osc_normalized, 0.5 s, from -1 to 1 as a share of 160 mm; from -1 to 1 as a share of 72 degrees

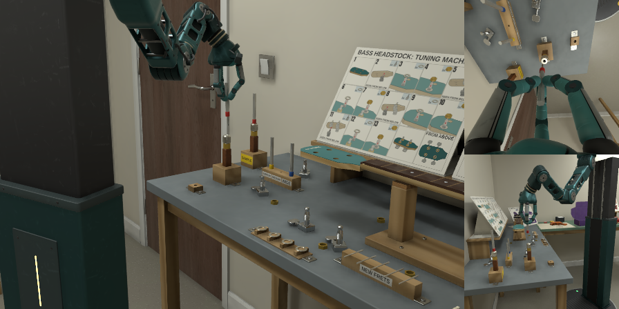R 608 86 1105, 7 -2 -100, -45 89 -5, 4, tips 0 -10 152, 9 5 152, -9 5 152. Base. Camera -754 -760 1362, 82 50 -26, 52 -85 0

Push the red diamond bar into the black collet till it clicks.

[-0.008, -0.006, -0.148, 0.025, 0.014, -0.052, 1.00, 0.000, 0.000, 0.000, 0.000, 0.000, 0.000, 0.000, 0.000, 0.000, 0.000, 0.000, 0.000]
